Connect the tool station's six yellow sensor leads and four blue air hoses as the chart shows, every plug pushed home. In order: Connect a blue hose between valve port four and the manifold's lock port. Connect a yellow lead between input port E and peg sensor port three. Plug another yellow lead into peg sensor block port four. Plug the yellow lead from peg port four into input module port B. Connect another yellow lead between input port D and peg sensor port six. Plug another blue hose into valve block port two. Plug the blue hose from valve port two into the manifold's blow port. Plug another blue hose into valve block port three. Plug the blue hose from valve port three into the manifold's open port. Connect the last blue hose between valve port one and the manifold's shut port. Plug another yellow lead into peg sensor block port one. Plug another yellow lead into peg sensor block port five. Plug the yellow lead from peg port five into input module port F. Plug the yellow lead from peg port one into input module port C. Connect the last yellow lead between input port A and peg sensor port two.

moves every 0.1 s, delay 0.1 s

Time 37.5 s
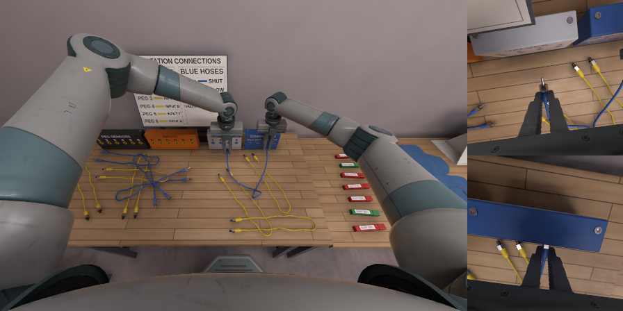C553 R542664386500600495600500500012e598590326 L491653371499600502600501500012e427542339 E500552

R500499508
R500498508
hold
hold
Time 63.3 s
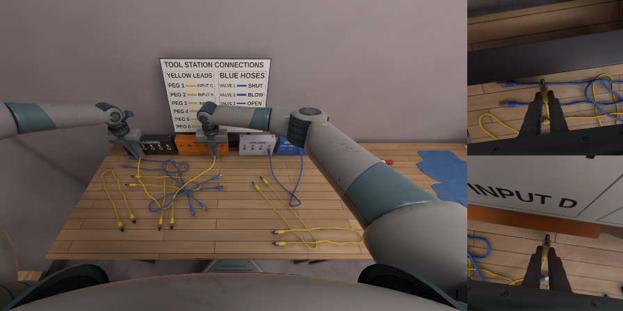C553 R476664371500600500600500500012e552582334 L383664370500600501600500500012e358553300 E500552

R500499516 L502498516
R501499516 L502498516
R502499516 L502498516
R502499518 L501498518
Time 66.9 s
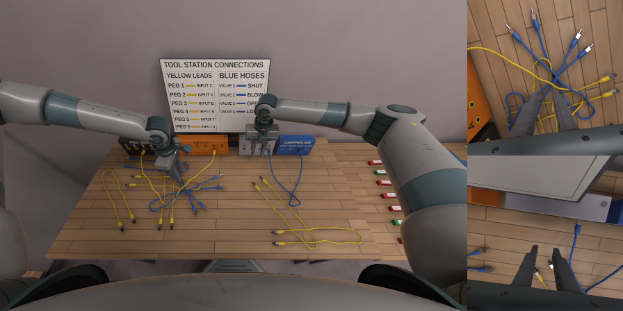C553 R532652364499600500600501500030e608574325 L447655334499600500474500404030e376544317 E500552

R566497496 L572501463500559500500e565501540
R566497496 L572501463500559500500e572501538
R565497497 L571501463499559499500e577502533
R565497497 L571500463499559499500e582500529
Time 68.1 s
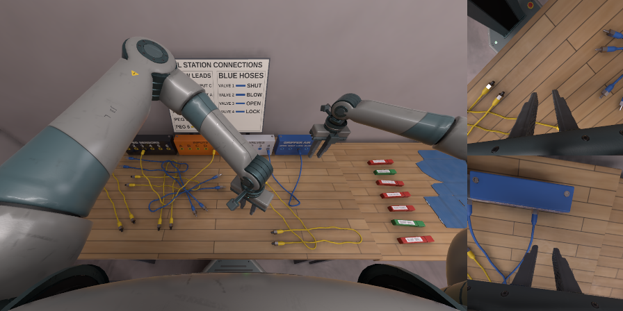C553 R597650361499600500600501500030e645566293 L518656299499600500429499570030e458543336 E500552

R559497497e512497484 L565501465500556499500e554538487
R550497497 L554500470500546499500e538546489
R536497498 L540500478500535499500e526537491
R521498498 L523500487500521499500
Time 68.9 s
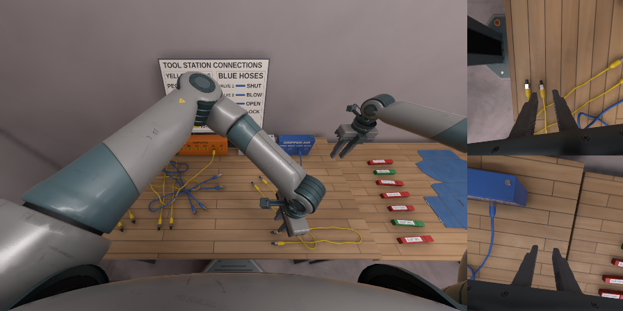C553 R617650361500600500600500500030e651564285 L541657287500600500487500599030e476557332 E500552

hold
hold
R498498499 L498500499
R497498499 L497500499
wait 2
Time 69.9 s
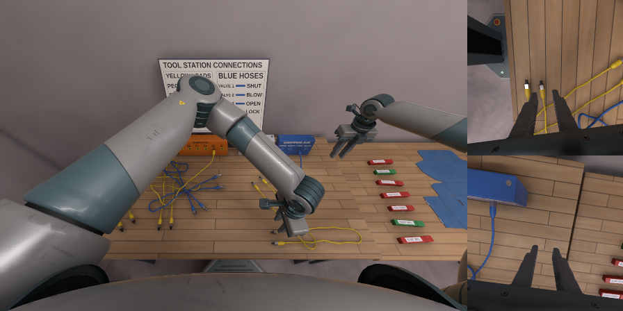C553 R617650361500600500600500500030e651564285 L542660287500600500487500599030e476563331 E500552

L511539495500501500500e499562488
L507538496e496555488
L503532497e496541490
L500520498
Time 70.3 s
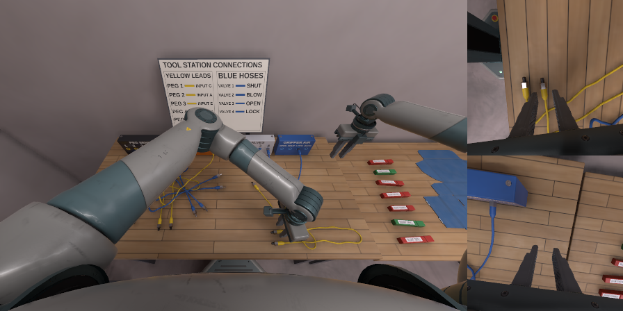C553 R617650361500600500600500500030e651564285 L545673286499600500488500599030e475582328 E500552

hold
hold
hold
hold
L499499499500500500470
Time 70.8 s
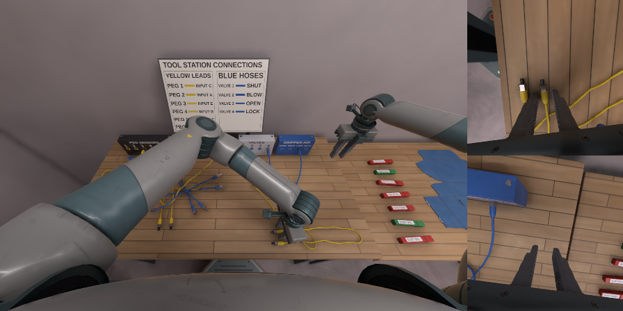C553 R617650361500600500600500500030e651564285 L545676286500600500488500599030e475584327 E500552

hold
hold
hold
L499491499
L499477499500499500500
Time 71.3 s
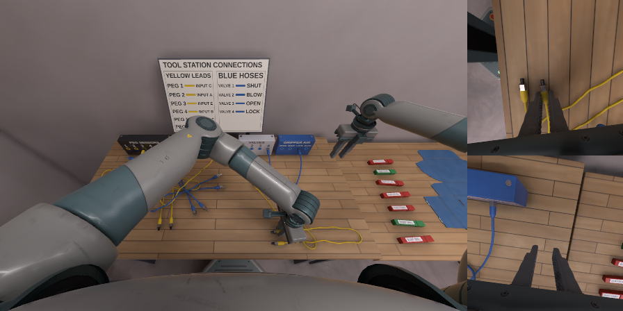C553 R617650361500600500600500500030e651564285 L545676286500600500488500599012e475584327 E500552

L499457500500495500500
L499439501500489501500
L499428501500479501500
L498424502499467503500
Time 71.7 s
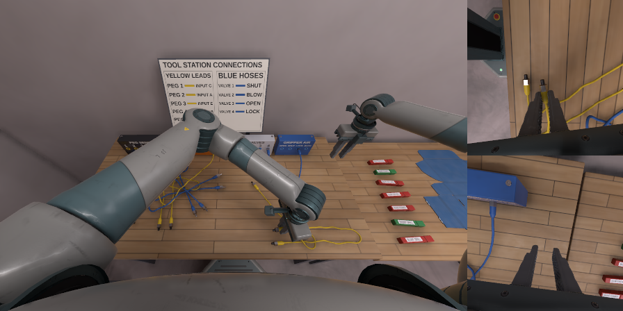C553 R617650361500600500600500500030e651564285 L545661286500600500480500598012e474574330 E500552

L498428503499457503500
L498436504498450504500
L498442504498447503500
L498446505497446503500
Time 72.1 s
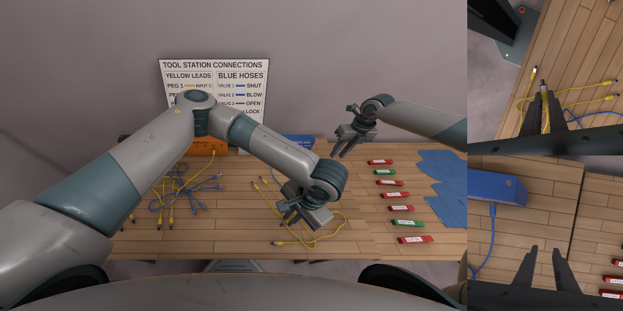C553 R617650361500600500600500500030e651564285 L545638288497600497436500577012e473564332 E500552

L499447504497446503500
L499447504497446502500
L500447504496446502500
L500447504496445501500
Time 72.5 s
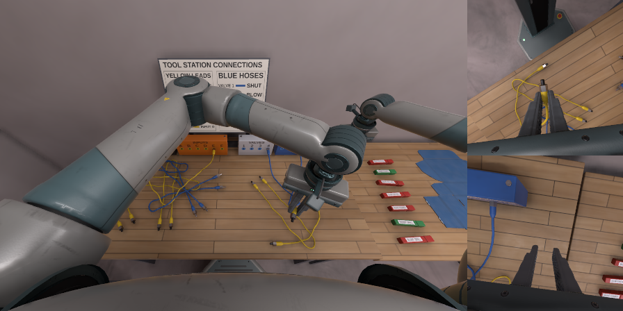C553 R617650361500600500600500500030e651564285 L545620289498600492403500525012e470556334 E500552

L501448505496445500500
L501447505497446499500
L501447505497446499500
L501447505497446498500
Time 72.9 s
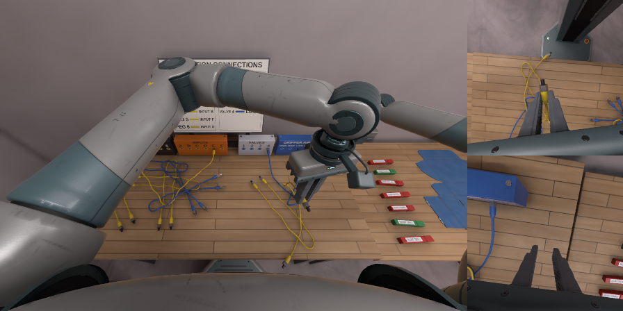C553 R617650361500600500600500500030e651564285 L545602291505599489407500462012e466545335 E500552

L501447505497446498500
L501447506497445497500
L501447507498445497500
L500447507498446497500
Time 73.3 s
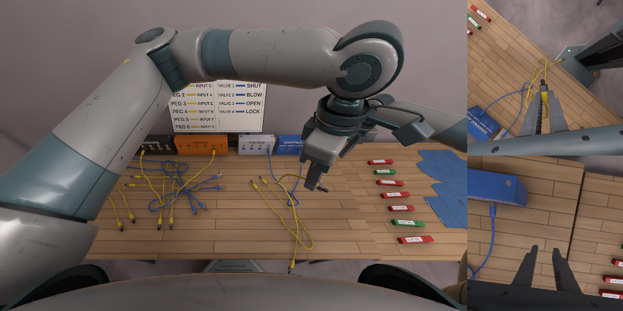C553 R617650361500600500600500500030e651564285 L546585294514599492448500415012e461532334 E500552

L497446509499446496500e483447490
L492444512500446495500e478444487
L484440515501446494500
L474437519501446494500
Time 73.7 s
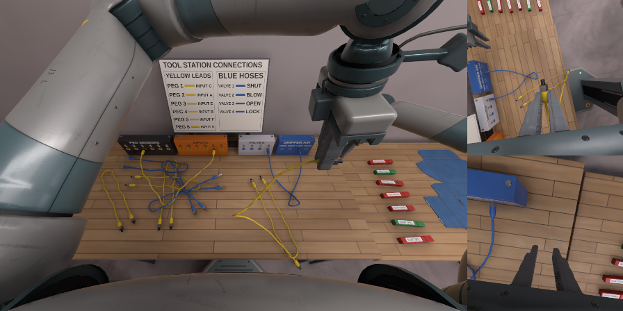C553 R617650361500600500600500500030e651564285 L545567298521598502508501400012e454513330 E500552

L466434522502447493500
L460434525504448493500
L456433527505449494500
L454433527506450495500
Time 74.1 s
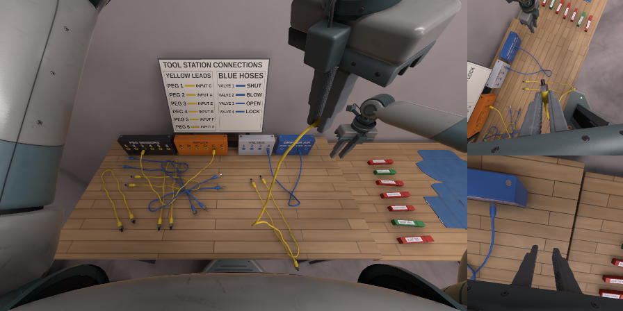C553 R617650361500600500600500500030e651564285 L534545306522596519564500423012e440493321 E500552

L453433527507450496500
L452434526508451497500
L456440523507455498500e481452453
L462450518506463499500e486456452
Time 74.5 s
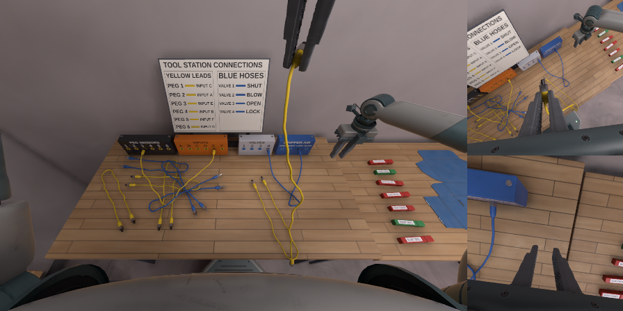C553 R617650361500600500600500500030e651564285 L519523315511593536596500471012e430476307 E500552

L473464512505474500500e492467463
hold
L493491502502494500500
hold
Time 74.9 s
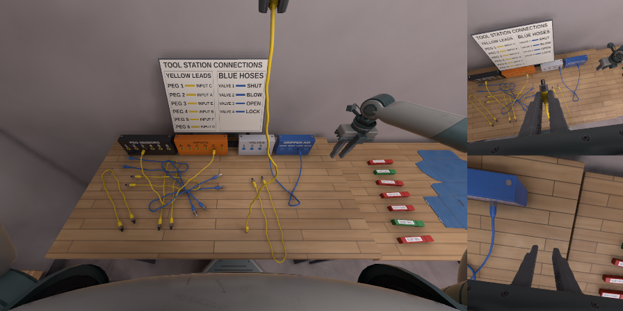C553 R617650361500600500600500500030e651564285 L511512320500591542600500499012e428468298 E500552

hold
hold
hold
hold
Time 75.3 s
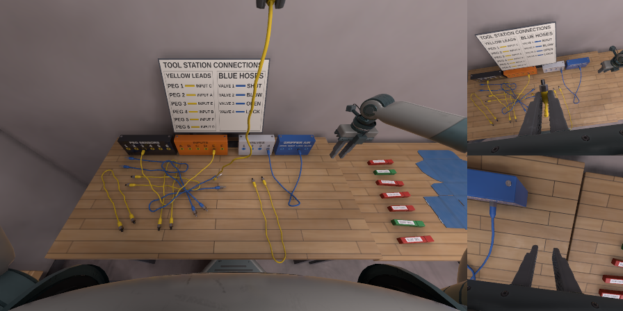C553 R617650361500600500600500500030e651564285 L511512320500591542600500500012e428468297 E500552

L498499497
hold
hold
hold
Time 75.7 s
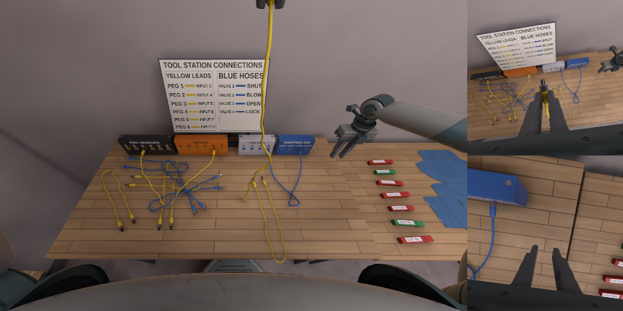C553 R617650361500600500600500500030e651564285 L511512320500591543600500500012e428468298 E500552

hold
L489512499498500500500
L477526502495500500500
L462543505492500500500
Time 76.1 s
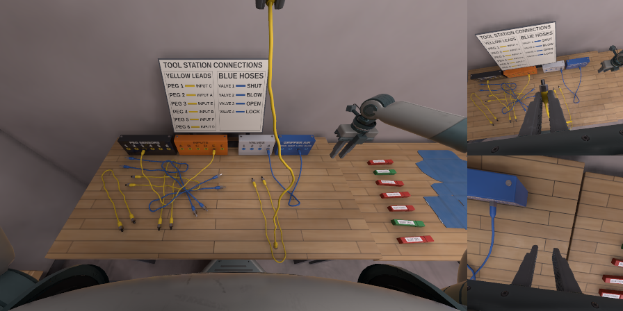C553 R617650361500600500600500500030e651564285 L509514320500591542600500500012e425469299 E500552

L451555508490500500500
L446563509489500500500
L444566508488500500500
L444566507488500500500e445549519
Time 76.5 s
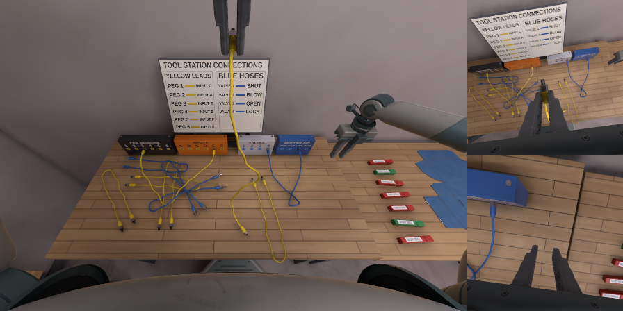C553 R617650361500600500600500500030e651564285 L494532323500595532600500500012e408483308 E500552

L445565507488500500500e445551514
L444565507488500500500
L444565508488500500500
L443566510489500500500
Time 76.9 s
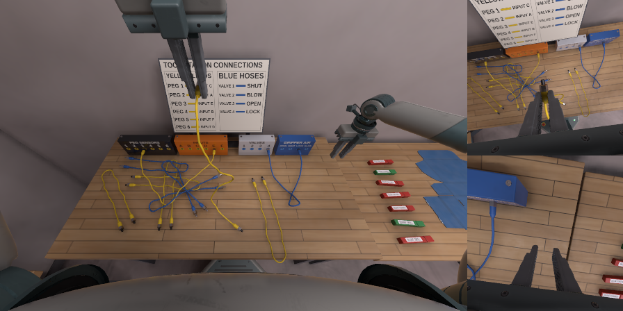C553 R618650361500600500600500500030e651564285 L476555326500598518600500500012e389500311 E500552

L444565512490500501500
L444565514492500501500
L444564515493500501500
L444563517495500500500e458550482
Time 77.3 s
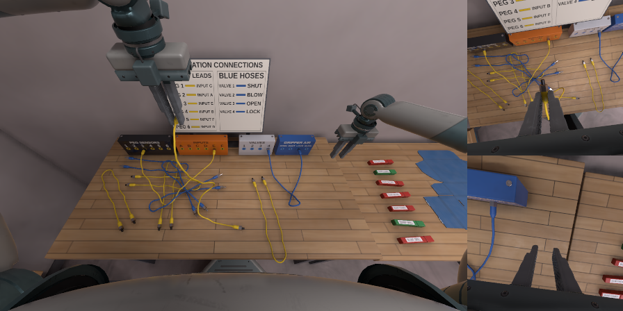C553 R618650361500600500600500500030e652564284 L458577330500600507600500500012e373520309 E500552

L444563520496500500500e461546479
L444562523497500500500
L445562525
L445561526
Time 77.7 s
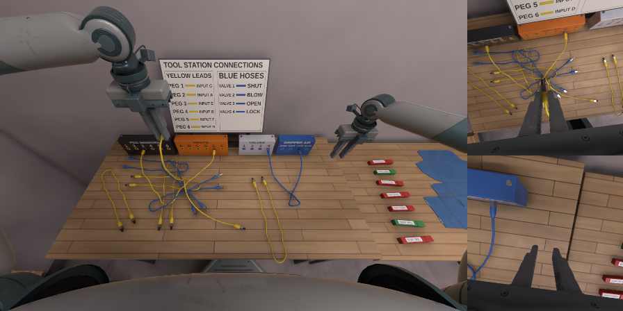C553 R618650361500600500600500500030e652564285 L439598338501600501600499500012e360535302 E500552

L446561528
L446561529
L446560530e486527484
Re498502503 L446560531
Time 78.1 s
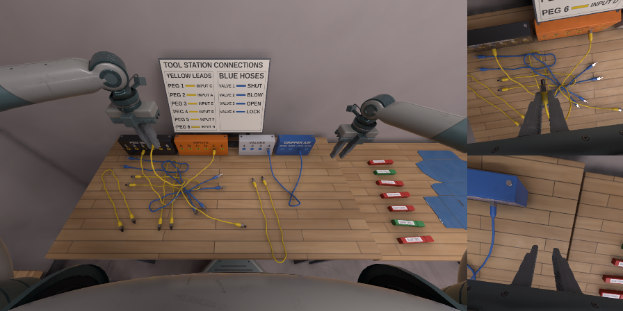C553 R618650361500600500600500500030e652564284 L422619347501600500600499500012e353547295 E500552

Re498502503 L446560531502499501500e493524491
L446559531e497526496
L447561530e500528499
L455559530e505526505
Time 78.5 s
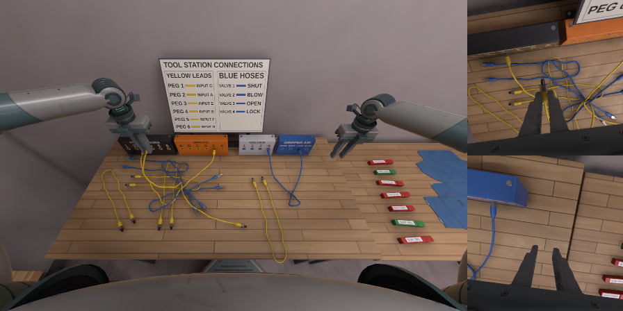C553 R618650361500600500600500500030e652564284 L403640357500600500600500500012e351554292 E500552

L466556527502500500500e509524510
L479551522
L489542518
L496526512
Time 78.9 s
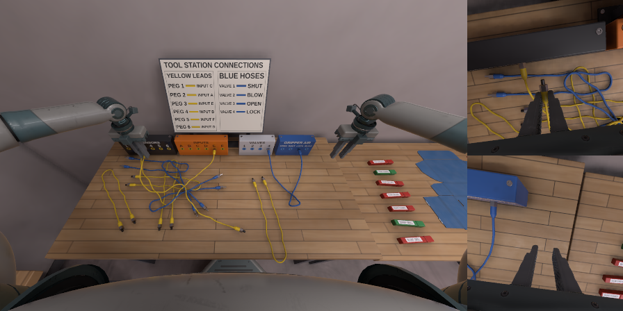C553 R618650361500600500600500500030e652564284 L392659366500600500600500500012e354563295 E500552

hold
hold
L501499500501500500500
hold
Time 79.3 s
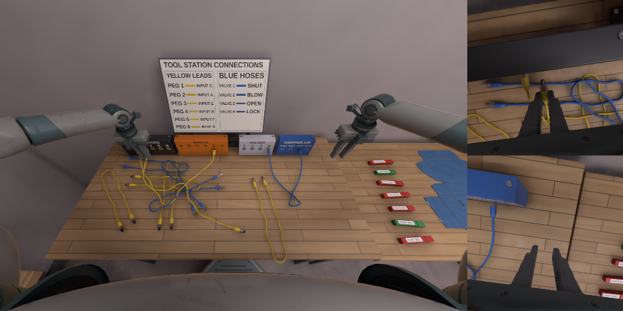C553 R618650361500600500600500500030e652564284 L391664368500600502600500500012e355564296 E500552

hold
hold
L504499501
L507499502
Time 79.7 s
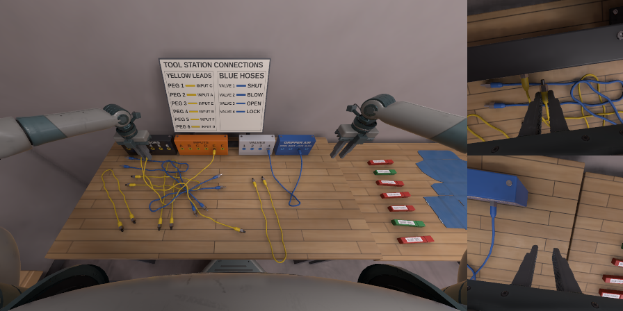C553 R618650361500600500600500500030e652564284 L391664368500600502600500500012e355564296 E500552

L507498505
L504498507
L501499510
L500499512
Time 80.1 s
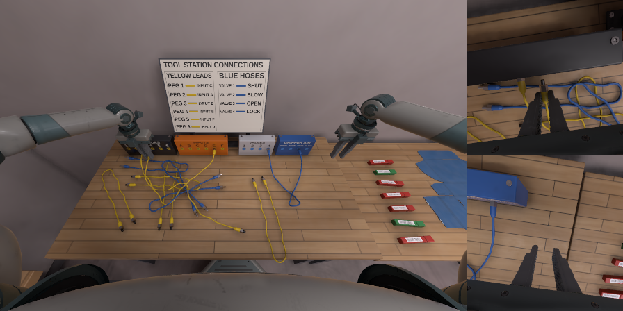C553 R618650361500600500600500500030e652564284 L393664370500600502600500500012e357565299 E500552

L501499514
L500499515501500500500
L500499515
L501499516
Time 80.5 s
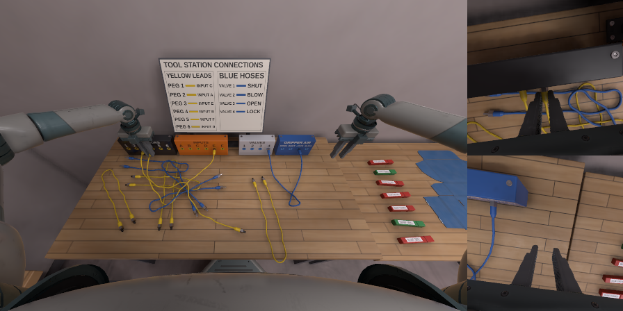C553 R618650361500600500600500500030e652564285 L393664375500600502600500500012e359566302 E500552

L500499514
L500500511
L500500502
L500500497
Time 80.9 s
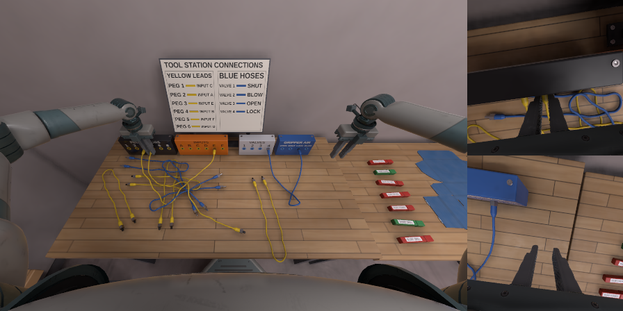C553 R618650361500600500600500500030e652564286 L393664377500600501600500500012e361566304 E500552

L500499496
L501499496
hold
hold
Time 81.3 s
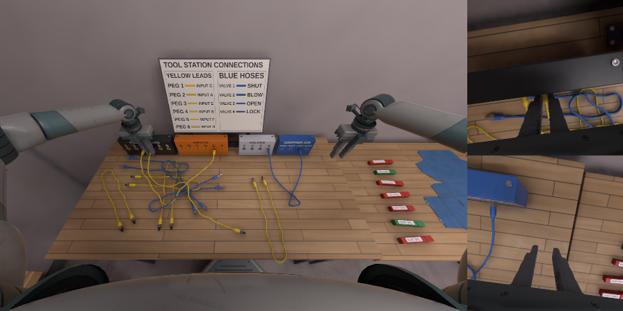C553 R618650361500600500600500500030e652564284 L393664376500600503600500500012e359566301 E500552

hold
hold
L501499497499500500518
Le504498505
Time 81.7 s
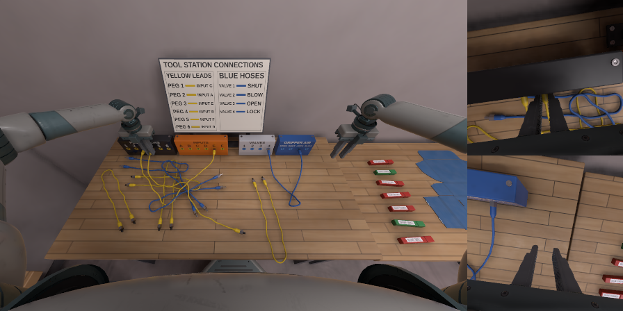C553 R618650361500600500600500500030e652564284 L393664376500600503600500500012e359566301 E500552

hold
hold
L500497497
L501488488500501500500
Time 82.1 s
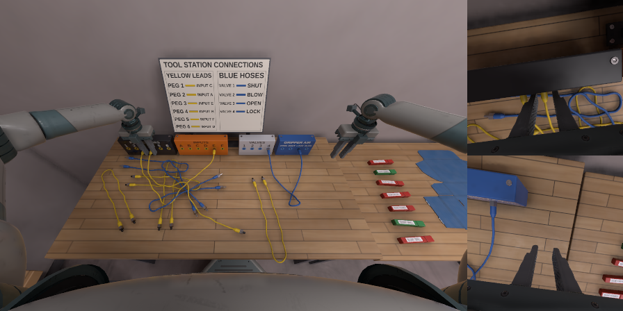C553 R618650361500600500600500500030e652564284 L393664375500600502600500500030e359565302 E500552

L504478475499503500500
L518471459499509500500
L534472448498517500500
L552481444498525500500e494489494
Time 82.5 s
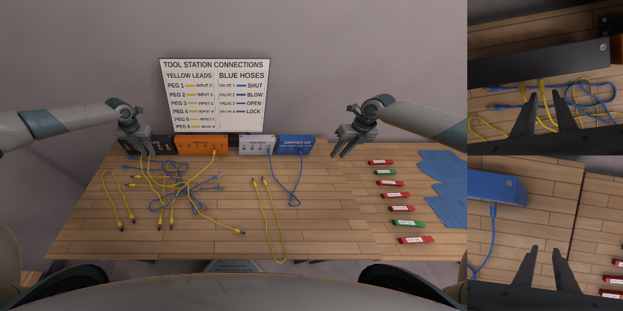C553 R618650361500600500600500500030e652564284 L397657367500600502600500495030e354561296 E500552

L563491446498530500500
L570498448499533500500
L573502449499535500500
L573502449499536499500
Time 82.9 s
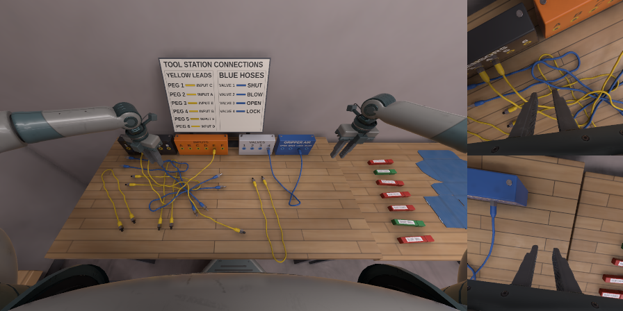C553 R618649361500600500600500500030e652564285 L417653350499600501592501462030e356560299 E500552

L573502449499536499500e530507532
L573502449499535499500e537506537
L573502450499535500500
L572502450499535500500
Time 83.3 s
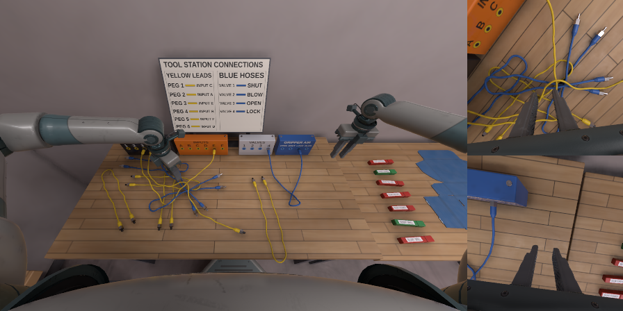C553 R618650361500600500600500500030e652564285 L442655333500600501569501428030e367562310 E500552

L572502450499535500500
L572502450499535499500
L572502450500535499500e574515541
L572501450500535499500e584514538
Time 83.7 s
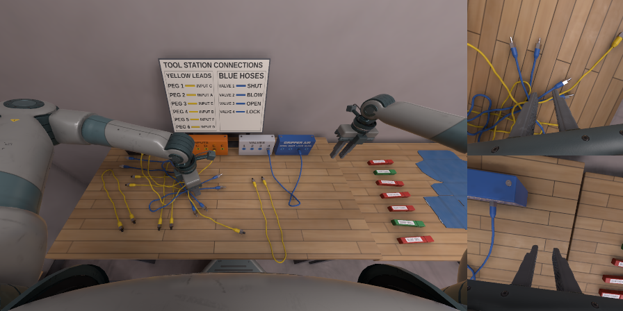C553 R618650361500600500600500500030e652564284 L467656317499600500534500406030e389567325 E500552

L572501450500534499500e591511534
L571502450499534500500e594511528
L568502452499533500500e595512519
L558501458499529500500
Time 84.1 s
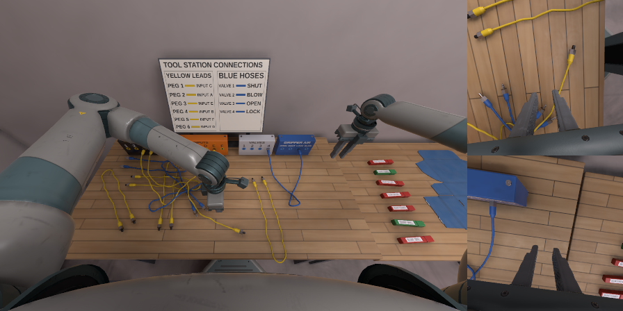C553 R618650361500600500600500500030e651564284 L491657301499600500495500400030e420571335 E500552

L546500467500523499500
L528500479500514499500
L513500489
hold
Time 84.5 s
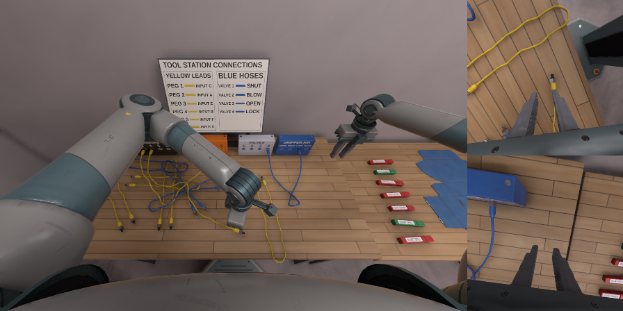C553 R617650361500600500600500500030e651564285 L505657291499600500470500405030e437573336 E500552

hold
hold
hold
hold
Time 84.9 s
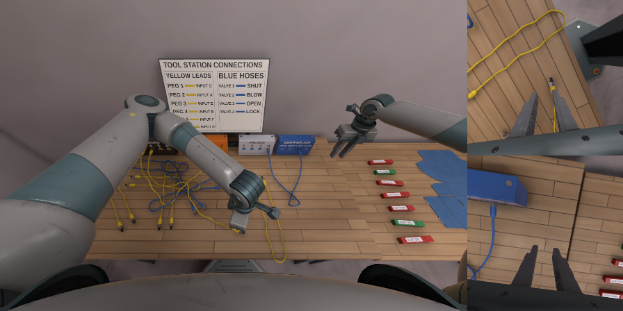C553 R617650361500600500600500500030e651564284 L506657290500600500469500405030e438573336 E500552

hold
L499499500
hold
hold
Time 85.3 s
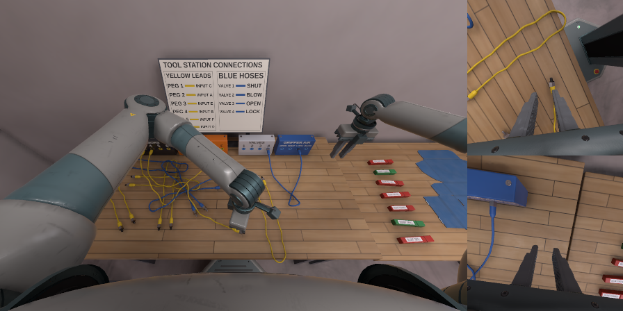C553 R617650361500600500600500500030e651564284 L506657291500600500470500405030e437573336 E500552

hold
L493512495500501500500
L488524490
L485536488500502499500
L486540489
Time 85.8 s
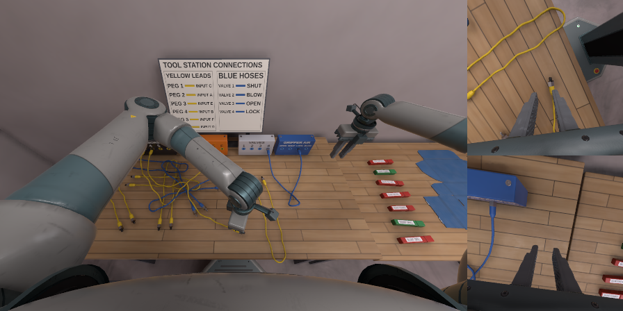C553 R617650361500600500600500500030e651564285 L504662289499600500469500405030e435578335 E500552

L490538492
L495532496
L498520498
L499510499
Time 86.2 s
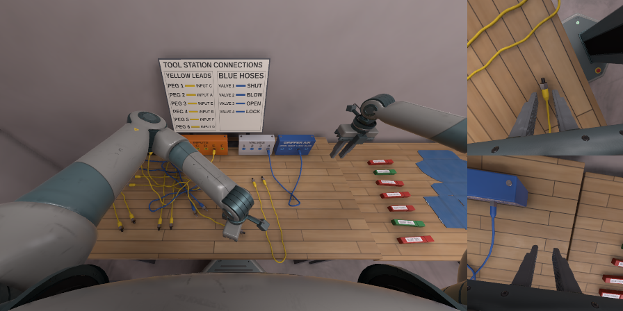C553 R617650361500600500600500500030e651564285 L501674287500600500468500405030e433587333 E500552

hold
hold
hold
L499499499500500500470
